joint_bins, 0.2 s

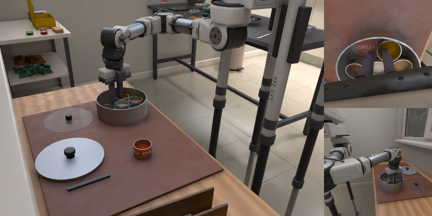R joints 83 86 -90 125 -93 92 -68, 611 -138 59, 0 0 -100, -94 -34 0, 20. Torso joints 633. Base. Camera 857 804 534, -37 -80 -48, -91 41 1

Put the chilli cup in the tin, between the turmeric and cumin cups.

124 134 138 130 139 133 130 47 128 128 128 128
